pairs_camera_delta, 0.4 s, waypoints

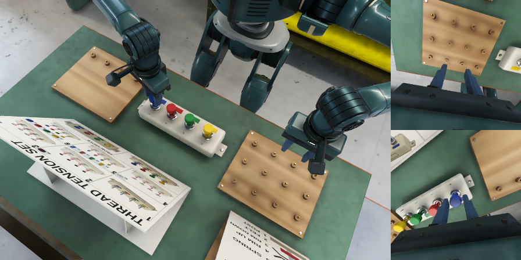R -118 -94 717, -3 44 90, -68 -66 30, 33. L 245 54 622, -3 43 90, -85 -48 20, 42. Base. Camera 706, 3 -44 -90

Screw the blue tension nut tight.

R: position x=+0 y=+0 z=+0 rotation rx=+1.5 ry=-22.6 rz=-47.2 | L: position x=+0 y=+0 z=+0 | base forward=+0 left=+0 turn_left=+0.0
